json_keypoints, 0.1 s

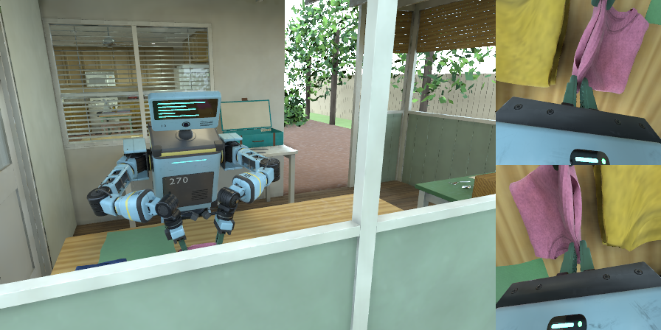R 546 -99 878, 1 26 -97, 100 -3 0, 8. L 557 33 880, 0 -25 -97, -100 3 0, 8. Base. Camera 1733 -241 1547, -91 32 -26, 33 94 -2
{"right": {"points": [545.2, -129.7, 993.5, 532.0, -98.2, 877.6, 559.8, -99.0, 877.5]}, "left": {"points": [556.8, 63.8, 996.1, 542.6, 33.6, 880.0, 570.4, 32.8, 880.1]}, "base": [0.0, 0.0, 0.000]}

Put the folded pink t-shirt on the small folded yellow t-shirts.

{"right": {"points": [553.2, -129.5, 1004.4, 540.3, -98.1, 888.6, 567.6, -98.8, 888.5]}, "left": {"points": [563.9, 63.5, 1006.1, 549.8, 33.3, 890.0, 577.6, 32.5, 890.1]}, "base": [-0.1, 0.2, 0.000]}
